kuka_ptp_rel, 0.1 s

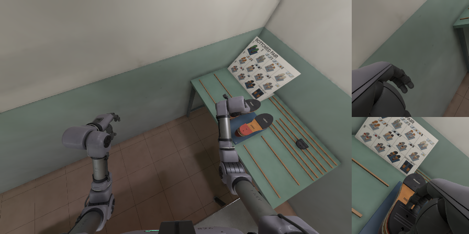R joints 20 4 85 -29 -88 63, 540 -397 964, 0 0 -100, 39 -92 0, 43, tips 15 18 125, 23 76 125, 5 76 126, -11 40 66, -27 38 59. L joints 1 16 134 13 -97 11, 430 310 1058, 0 0 -100, -100 0 0, 63, tips 15 -7 124, 24 -86 125, 5 -86 125, -11 -40 66, -27 -38 59. Torso joints 563. Base. Camera 218 -2 1652, 39 -2 -92, -4 -100 0

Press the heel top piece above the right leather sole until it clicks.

R: GRIP(39.1)
L: GRIP(63.9)
